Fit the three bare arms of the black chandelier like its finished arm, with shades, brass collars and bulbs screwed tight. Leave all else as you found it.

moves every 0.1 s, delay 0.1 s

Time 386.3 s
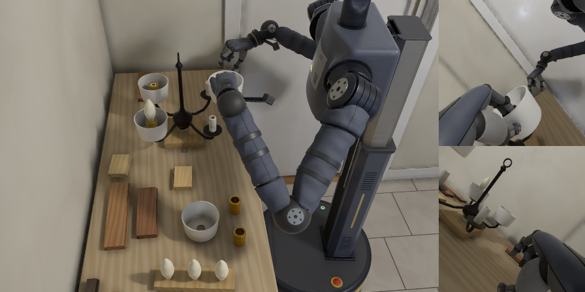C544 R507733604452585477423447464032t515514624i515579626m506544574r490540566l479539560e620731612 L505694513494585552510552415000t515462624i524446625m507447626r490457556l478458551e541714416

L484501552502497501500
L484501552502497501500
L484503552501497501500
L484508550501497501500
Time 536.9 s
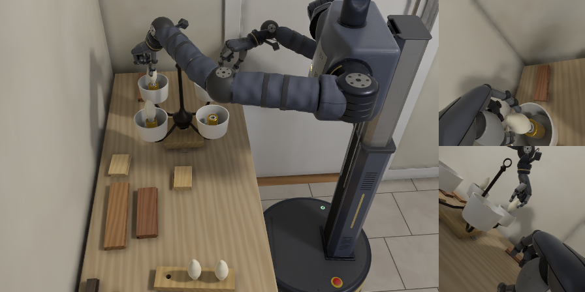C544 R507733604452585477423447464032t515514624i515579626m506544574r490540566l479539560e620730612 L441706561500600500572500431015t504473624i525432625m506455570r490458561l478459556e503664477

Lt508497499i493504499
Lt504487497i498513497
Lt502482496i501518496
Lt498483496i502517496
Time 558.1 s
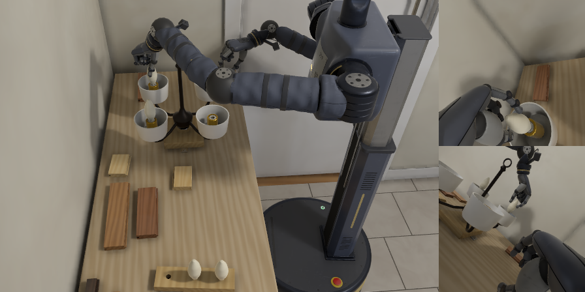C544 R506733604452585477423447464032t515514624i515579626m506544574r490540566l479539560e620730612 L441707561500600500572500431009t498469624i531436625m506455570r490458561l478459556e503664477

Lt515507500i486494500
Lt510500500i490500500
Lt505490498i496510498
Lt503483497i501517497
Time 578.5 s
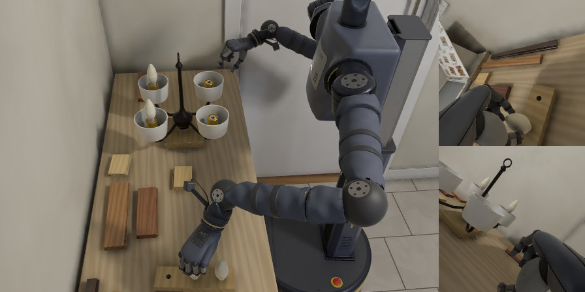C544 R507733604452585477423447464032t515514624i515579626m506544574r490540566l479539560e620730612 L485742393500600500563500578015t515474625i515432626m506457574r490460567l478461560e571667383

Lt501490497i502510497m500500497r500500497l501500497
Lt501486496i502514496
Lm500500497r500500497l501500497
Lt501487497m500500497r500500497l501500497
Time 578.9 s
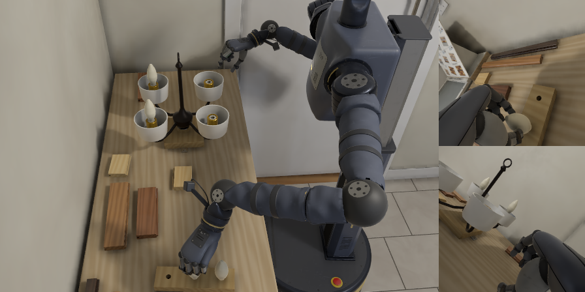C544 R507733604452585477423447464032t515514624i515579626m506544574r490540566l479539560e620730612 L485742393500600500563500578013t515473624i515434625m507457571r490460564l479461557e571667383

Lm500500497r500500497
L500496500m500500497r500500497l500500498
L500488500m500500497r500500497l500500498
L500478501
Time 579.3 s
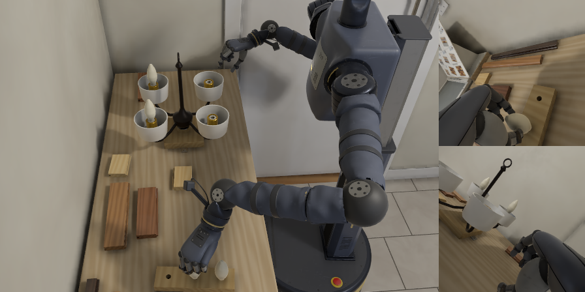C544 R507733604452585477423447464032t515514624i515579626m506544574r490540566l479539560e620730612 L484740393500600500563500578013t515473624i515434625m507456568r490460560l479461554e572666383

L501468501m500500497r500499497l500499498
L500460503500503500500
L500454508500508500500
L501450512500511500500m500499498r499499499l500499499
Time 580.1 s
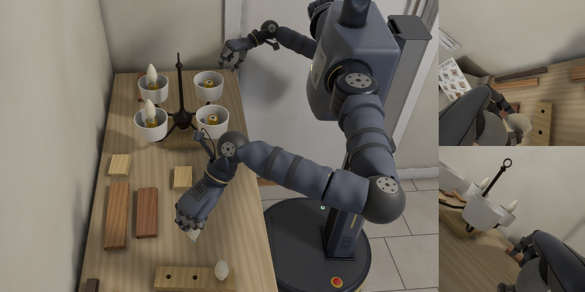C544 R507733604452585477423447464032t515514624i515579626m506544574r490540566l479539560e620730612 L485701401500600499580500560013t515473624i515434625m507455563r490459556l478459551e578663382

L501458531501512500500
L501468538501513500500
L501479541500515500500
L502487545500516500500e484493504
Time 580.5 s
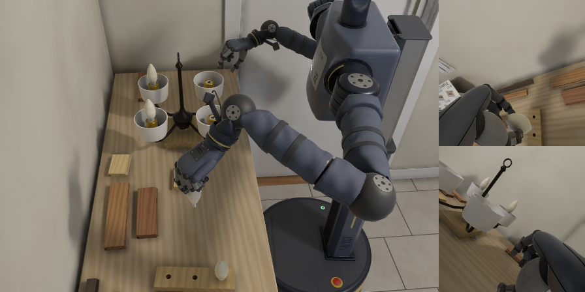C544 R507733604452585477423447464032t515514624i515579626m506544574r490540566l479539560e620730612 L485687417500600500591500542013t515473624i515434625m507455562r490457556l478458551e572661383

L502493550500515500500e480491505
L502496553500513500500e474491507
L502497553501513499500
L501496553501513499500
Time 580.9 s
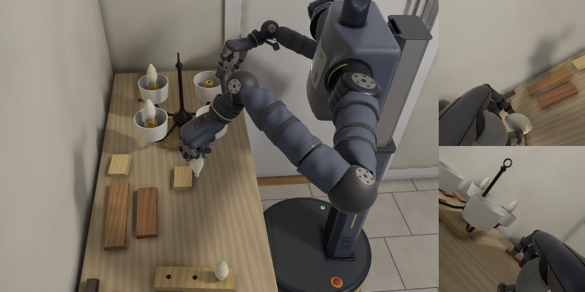C544 R507733604452585477423447464032t515514624i515579626m506544574r490540566l479539560e620731612 L486684440500600499598500522013t515473624i515434625m507455562r490457556l478458551e561657386

L502496553501513500500
L502497553500513500500
L502497553500513500500
L502497553501513500500e466488521
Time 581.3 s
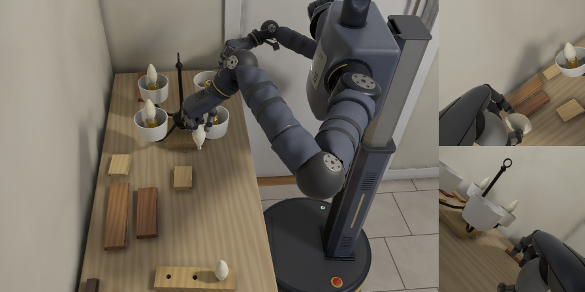C544 R507733604452585477423447464032t515514624i515579626m506544574r490540566l479539560e620730612 L487683463500600499600500502013t515473624i515434625m507455562r490457556l478458551e545654393

L502496553501513500500
L502496553500513500500
L503496553500513500500
L503496553501513500500
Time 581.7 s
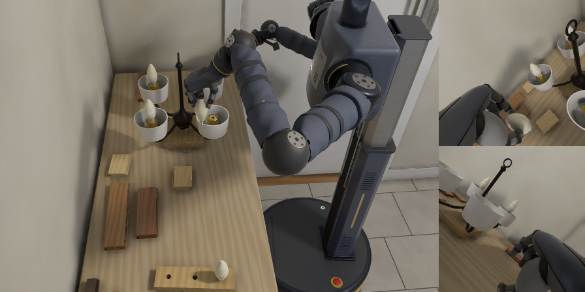C544 R507733604452585477423447464032t515514624i515579626m506544574r490540566l479539560e620730612 L487681487500600499598500482013t515473624i515434625m507455562r490457556l478458551e529649405

L502497553501513500500t500487496e471490535
L502497553500513500500e473488537
L502496553500513500500
L502496553501513500500
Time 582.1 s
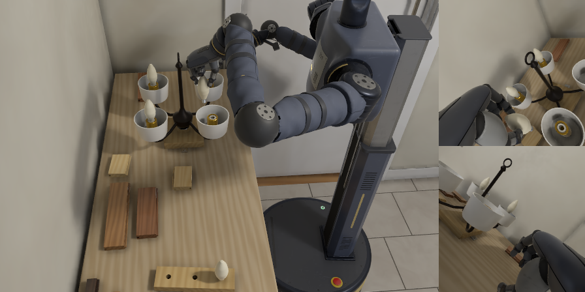C544 R507733604452585477423447464032t515514624i515579626m506544574r490540566l479539560e620730612 L488679510501600499593499463013t514472624i515434625m507455562r490457556l478458551e517645422

L502496553501513500500
L502496553501513501500
L503497553501513501500e486495543
L503497552501513500500
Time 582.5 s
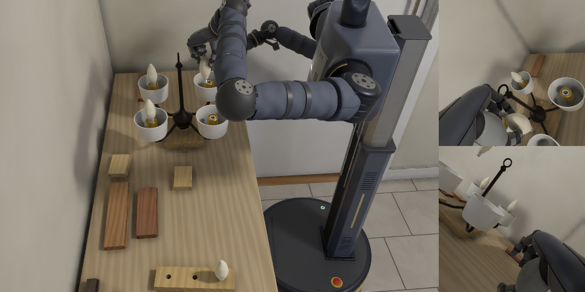C544 R507733604452585477423447464032t515514624i515579626m506544574r490540566l479539560e620730612 L489678534500600499583499445013t514472624i515434625m507455562r490457556l478458551e508643441

L502497551501514500500
L502501546501515500500
L501506537500515501500
L501515531500513501500
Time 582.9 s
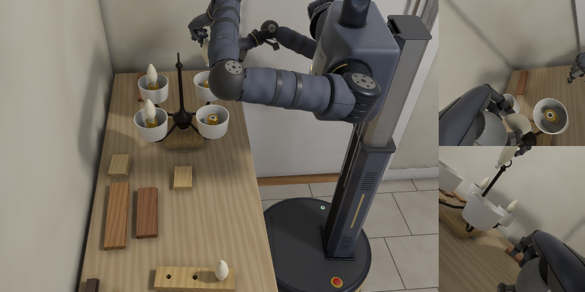C544 R507733604452585477423447464032t515514624i515579626m506544574r490540566l479539560e620731612 L489678555500600499569499428013t514472624i515434625m507455562r490457556l478458551e504645457

L501529529501510500500e495517521
L501537523501508500500e496519515
L501538513501507500500
L500532504501506500500
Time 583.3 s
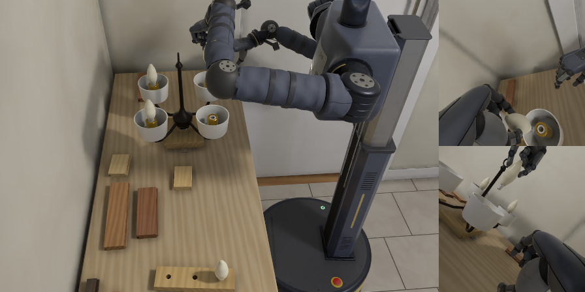C544 R507733604452585477423447464032t515514624i515579626m506544574r490540566l479539560e620730612 L490693565500600499559499419013t514472624i515434625m507455562r490457556l478458551e503653464

L500523500501504500500
L500514499500503500500
L501506499500501500500
L500501500
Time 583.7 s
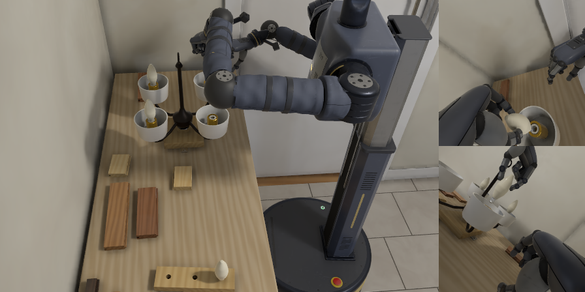C544 R507733604452585477423447464032t515514624i515579626m506544574r490540566l479539560e620730612 L490700565500600500555500416013t514472624i515434625m507455562r490457556l478458551e502657464

hold
hold
L500501500
L500503501
L500505501
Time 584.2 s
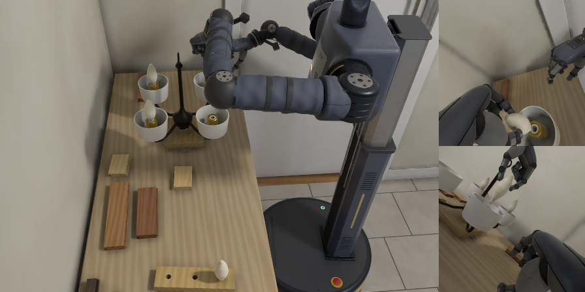C544 R507733604452585477423447464032t515514624i515579626m506544574r490540566l479539560e620730612 L490700565500600500555500416013t514472624i515434625m507455562r490457556l478458551e502658464

L500505501
L500505501
L500505500
L500506500
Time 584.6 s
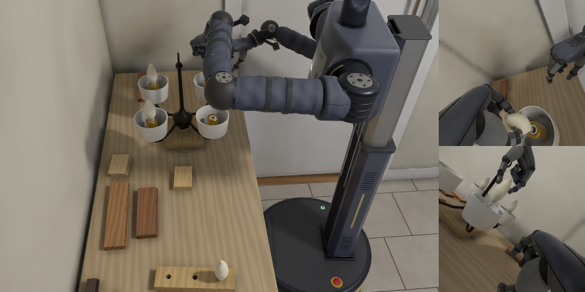C544 R507733604452585477423447464032t515514624i515579626m506544574r490540566l479539560e620730612 L490703565500600500555500416013t514472624i515434625m507455562r490457556l478458551e502659464

L500506500t502488497
L500505499
L501505499
L501505499
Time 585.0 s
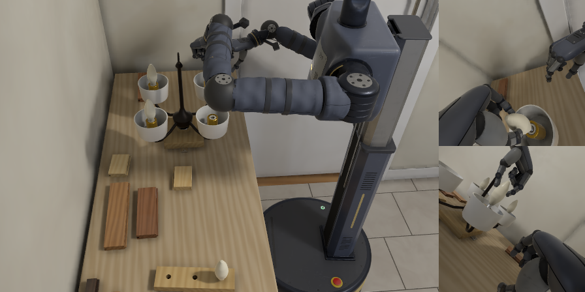C544 R507733604452585477423447464032t515514624i515579626m506544574r490540566l479539560e620730612 L490705565500600500555500416013t515472624i515434625m507455562r490457556l478458551e502661464

L501505499
L500504499
L500500500
hold
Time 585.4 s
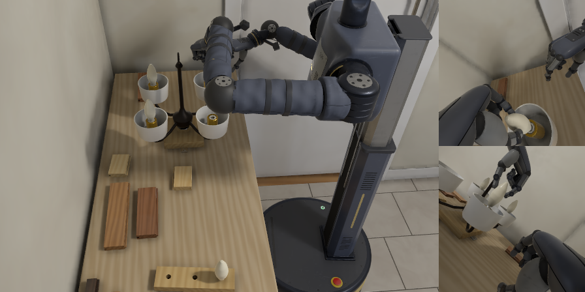C544 R507733604452585477423447464032t515514624i515579626m506544574r490540566l479539560e620730612 L490706565500600500555500417014t515473624i515434625m507455562r490457556l478458551e502661464

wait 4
Lt501485496i502515496
Lt501497499i501503499m500500502r500500501l500500501
Lt500505500i500495500r500501502l500501502
Lm500500503r500501503
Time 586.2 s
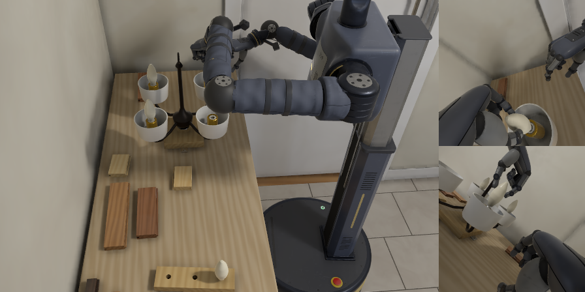C544 R507733604452585477423447464032t515514624i515579626m506544574r490540566l479539560e620730612 L490706565500600500555500416016t515474624i515433625m507455564r490458557l478458551e502661464

Ll501501502
Lm500500502r500500502
Lm500500502l501500501
Lt500498500i500503500r500500502l500500501
Lt501491499i501509499l500500501
Lt501483497i502516497m500500501l500500501
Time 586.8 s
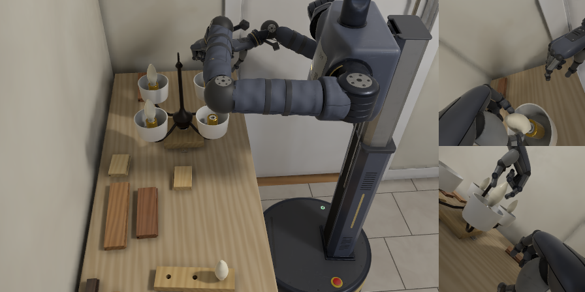C544 R507733604452585477423447464032t515514624i515579626m506544574r490540566l479539560e620730612 L490706565500600500555500416019t515477624i515431625m507455567r490458560l478459554e502661464

Lt501482496i502518496
Lt497484496i503517495m500500501
Lt497484496
Lt497483496i505517495m500500501r500500501
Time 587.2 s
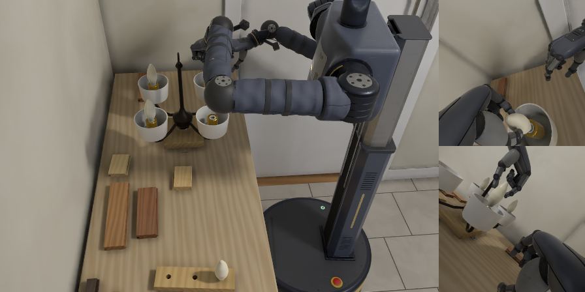C544 R507733604452585477423447464032t515514624i515579626m506544574r490540566l479539560e620730612 L490706565500600500555500416013t514473624i516434625m507455568r490458561l478459555e502661464

Lt498482496i504517495l500500501
Lt499481496i504518495
Lt500480496i502518494
Lt501480496i501519494
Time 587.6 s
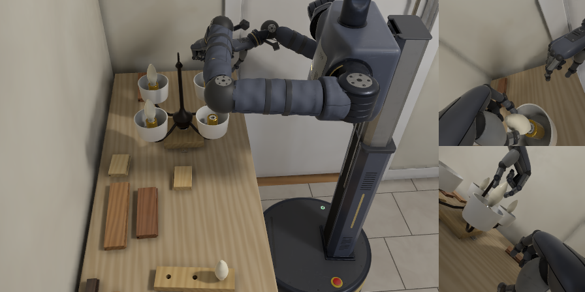C544 R507733604452585477423447464032t515514624i515579626m506544574r490540566l479539560e620730612 L490706565500600500555500416010t506471624i523436626m507455569r490458562l478459556e502661464

hold
Lt505481497i497518494
Lt497500501i503501500
Lt496503500i505498500
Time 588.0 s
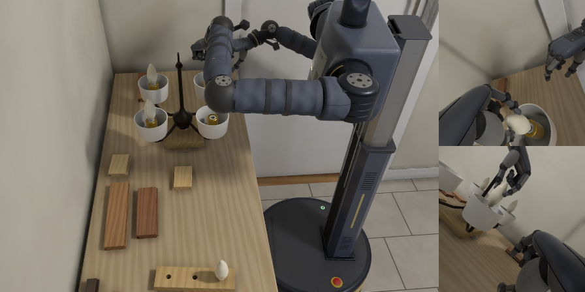C544 R507733604452585477423447464032t515514624i515579626m506544574r490540566l479539560e620730612 L490706565500600500555500416003t500466623i529440625m507455569r490458562l478459556e502661464

Lt498504500i503497500
Lt503507500i497494500
Lt510508500i490492500
Lt515508500i485493500
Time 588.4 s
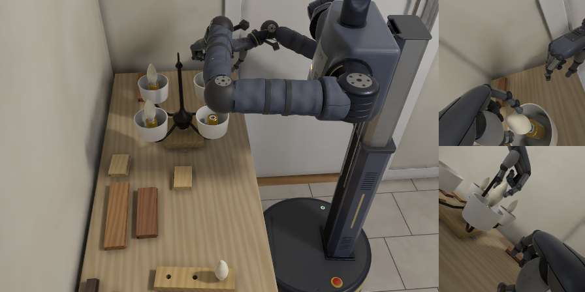C544 R506733604452585477423447464032t515514624i515579626m506544574r490540566l479539560e620730612 L490706565500600500555500417011t500471624i530435625m507455569r490458562l478459556e502661464

Lt513504500i487497500
Lt508496499i493504499m500500501
Lt504487497i499513497
Lt502482496i501518496
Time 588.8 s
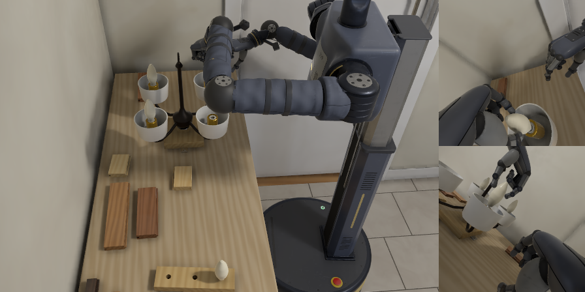C544 R507733604452585477423447464032t515514624i515579626m506544574r490540566l479539560e620730612 L490706565500600500555500417016t514474624i516432625m507455569r490458562l478459556e502661464

Lt498483496i502517496
Li503517496
Lt498483496i504517495
Lt498482496i504517495
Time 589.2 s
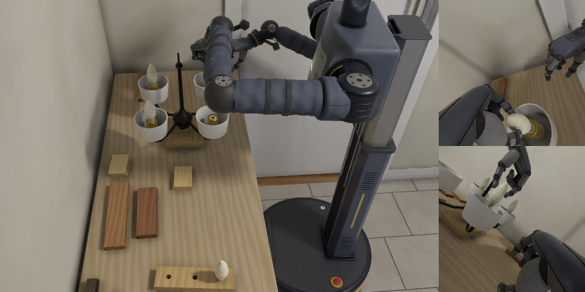C544 R507733604452585477423447464032t515514624i515579626m506544574r490540566l479539560e620730612 L490706565500600500555500416013t512473624i516434625m507455570r490458562l478459556e502661464

Lt499481496i504518494
Lt500480496i504518494
Lt501480496i502519494
Lt503480497
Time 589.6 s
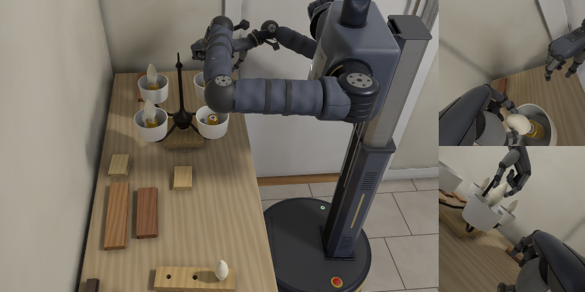C544 R507733604452585477423447464032t515514624i515579626m506544574r490540566l479539560e620730612 L490706565500600500555500416009t505469624i524437625m507455570r490458562l478459556e502661464

Li497518495
Lt497499500i503503500
Lt496502500i505500500
Lt496503500i504498499
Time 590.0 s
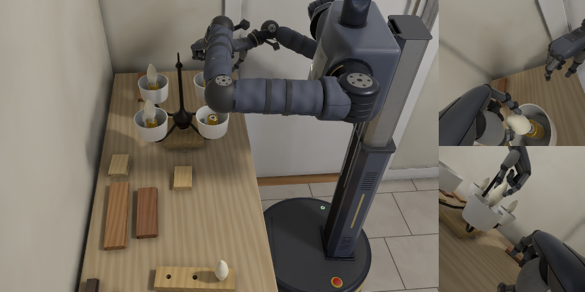C544 R507733604452585477423447464032t515514624i515579626m506544574r490540566l479539560e620730612 L490706565500600500555500416004t500466624i530439626m507455570r490458562l478459556e502661464

Lt500505500i500496499
Lt507508500i493493500
Lt514508500i487492500
Lt515506500i485494500
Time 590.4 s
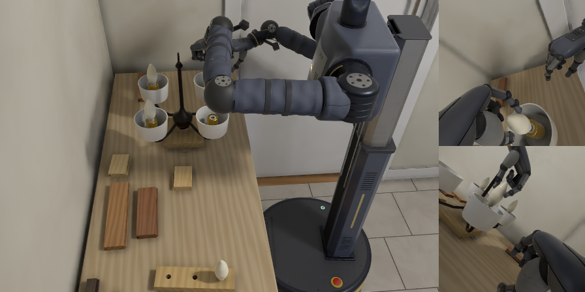C544 R507733604452585477423447464032t515514624i515579626m506544574r490540566l479539560e620730612 L490706565500600500555500417014t502473624i527434625m507455570r490458562l478459556e502661464

Lt511500499i491501499
Lt506491498i497510498
Lt503483497i501517497
Lt498483496i502517496
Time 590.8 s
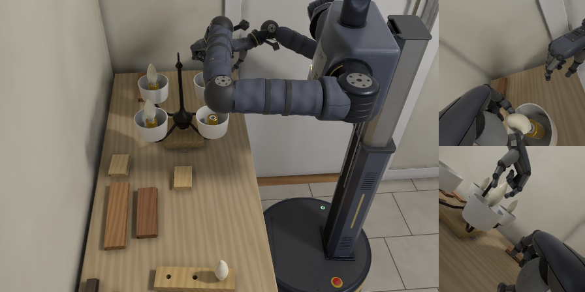C544 R507733604452585477423447464032t515514624i515579626m506544574r490540566l479539560e620730612 L490706565500600500555500417014t515474623i516434624m507455570r490458562l478459556e502661464

hold
Lt497484496i503517495
Lt498483496i503517495
Lt499482496i504517495
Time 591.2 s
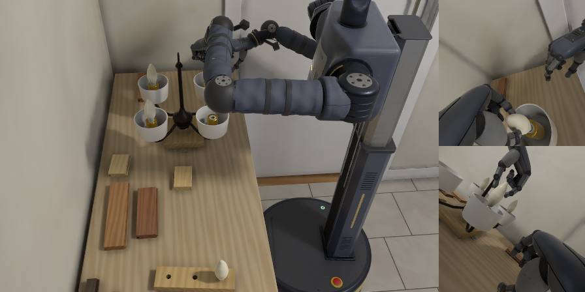C544 R507733604452585477423447464032t515514624i515579626m506544574r490540566l479539560e620730612 L490706565500600500555500416013t511473624i517435625m507455570r490458562l478459556e502661464

Lt499481496i504517495
Lt500480496i503518495
Lt502480497i501518495
Lt504481497i499518495
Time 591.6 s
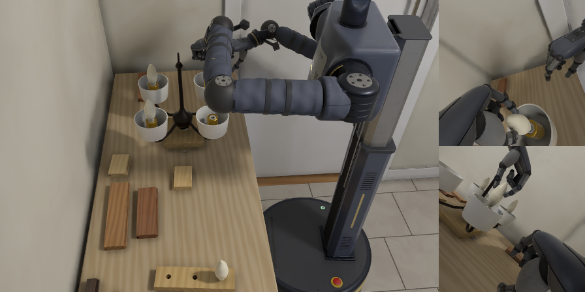C544 R507733604452585477423447464032t515514624i515579626m506544574r490540566l479539560e620730612 L490706565500600500555500416008t504469624i525437625m507455570r490458562l478459556e502661464

Lt497498500i503503500
Lt496501500i503500500
Lt496503500i504498499
Lt498504500i501497499
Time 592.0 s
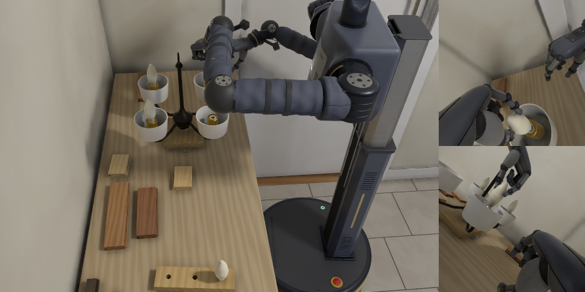C544 R507733604452585477423447464032t515514624i515579626m506544574r490540566l479539560e620730612 L490706565500600500555500417005t499467624i531439626m507455570r490458562l478459556e502661464

L500501500t505507500i496494500
Lt512508500i489492500
Lt516507500i485493500
Lt512503500i488498500
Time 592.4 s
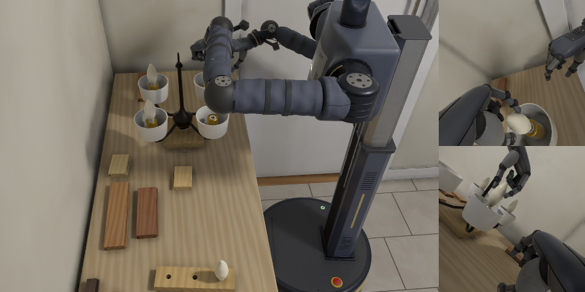C544 R507733604452585477423447464032t515514624i515579626m506544574r490540566l479539560e620730612 L490706565500600500555500417016t506475624i524432625m507455570r490458562l478459556e502661464

Lt507494499i494506499
Lt503485497i499515497
Lt502482496i502518496
Lt498483496i503517496
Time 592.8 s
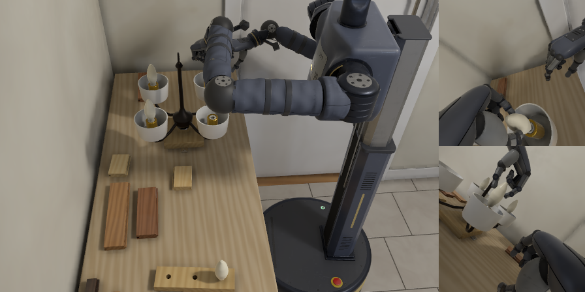C544 R507733604452585477423447464032t515514624i515579626m506544574r490540566l479539560e620730612 L490706565500600500555500416014t515473624i515434625m507455570r490458562l478459556e502661464

hold
Lt497483496i503517495
Lt498482495i504517494
Lt498481495i504517494
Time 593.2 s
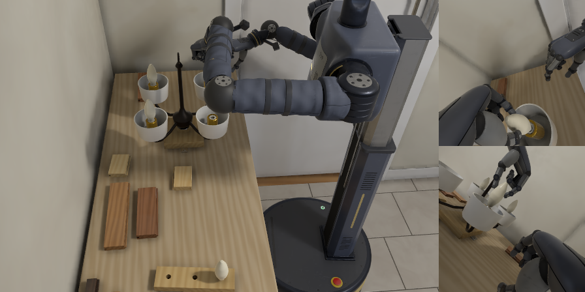C544 R507733604452585477423447464032t515514624i515579626m506544574r490540566l479539560e620730612 L490706565500600500555500416013t510473624i517435625m507455570r490458562l478459556e502661464

Lt500480496i504518494
Lt501480497i501518495
Lt503480497i499518495
Lt505481497i497518495
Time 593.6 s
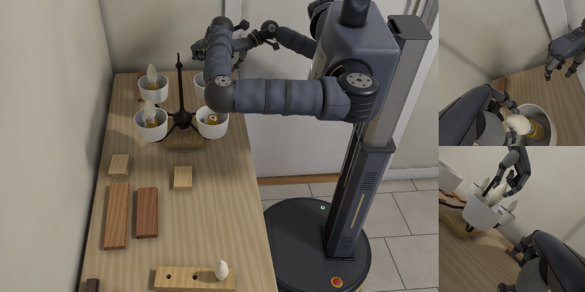C544 R507733604452585477423447464032t515514624i515579626m506544574r490540566l479539560e620730612 L490706565500600500555500416007t502468624i526438625m507455570r490458562l478459556e502661464

Lt497499500i503502500
Lt496502500i505499499
Lt497503500i503497499
Lt502506500i499494500
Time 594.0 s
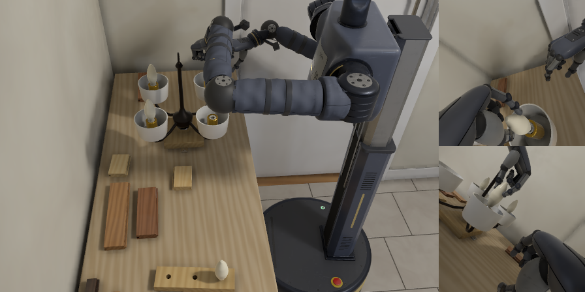C544 R507733604452585477423447464032t515514624i515579626m506544574r490540566l479539560e620730612 L490706565500600500555500417005t498468624i532439625m507455570r490458562l478459556e502661464

Lt509508500i491492500
Lt515508500i486492500
Lt514506500i486495500
Lt509498499i492503499
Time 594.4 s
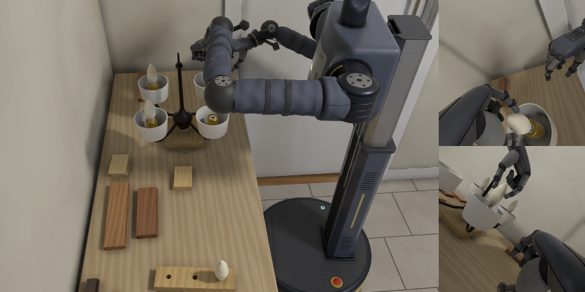C544 R507733604452585477423447464032t515514624i515579626m506544574r490540566l479539560e620730612 L490706565500600500555500417018t509476624i521430625m507455570r490458562l478459556e502661464

Lt504489498i497512498
Lt502482496i501518496
Lt498483496i502517496
Li503516496
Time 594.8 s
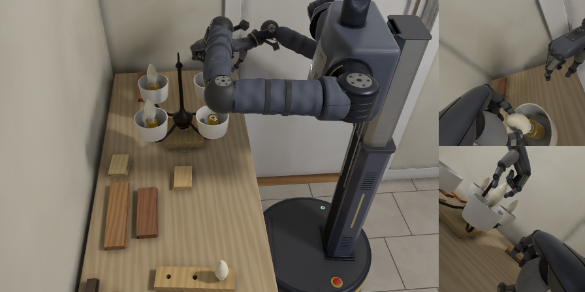C544 R507733604452585477423447464032t515514624i515579626m506544574r490540566l479539560e620730612 L490706565500600500555500416013t514473623i515434625m507455570r490458562l478459556e502661464

Lt498483496i504517495
Lt498483496i504517495
Lt498481496i504517495
Lt499481496i504518495
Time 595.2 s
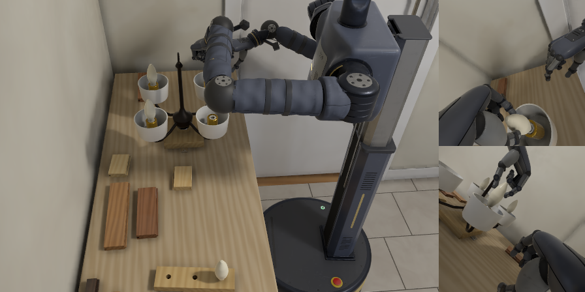C544 R507733604452585477423447464032t515514624i515579626m506544574r490540566l479539560e620730612 L490706565500600500555500416012t509472624i519435625m507455570r490458562l478459556e502661464

Lt501480496
Lt503480497i501518495
Lt504481497i498518494
Lt497498500i503503499
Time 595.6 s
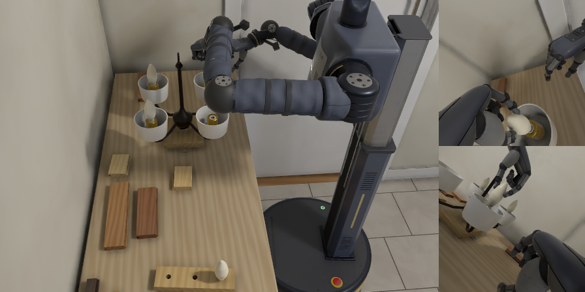C544 R507733604452585477423447464032t515514624i515579626m506544574r490540566l479539560e620730612 L490706565500600500555500416005t502467624i527439626m507455570r490458562l478459556e502661464

Lt497501500i504499500
Lt496503500i504498500
Lt500505500i501496500
Lt506508500i494493500
